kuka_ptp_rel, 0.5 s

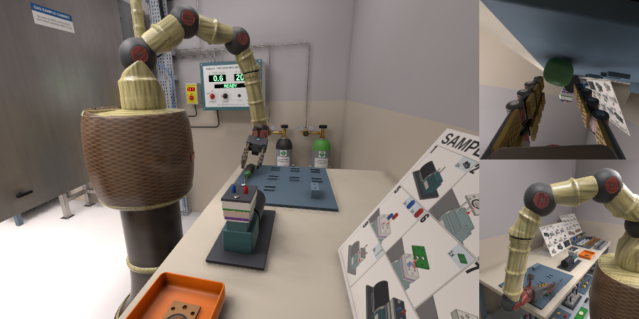R joints -29 54 39 76 -47 80 -20, 437 1 56, -20 -93 -30, 97 -14 -19, 44. Torso joints 412. Camera 426 -908 336, -4 96 -28, 100 3 -3

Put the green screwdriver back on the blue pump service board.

PTP_REL {A1 0.72, A2 -17.26, A3 0.36, A4 11.37, A5 2.46, A6 -6.06, A7 -1.13}
GRIP(80.4)
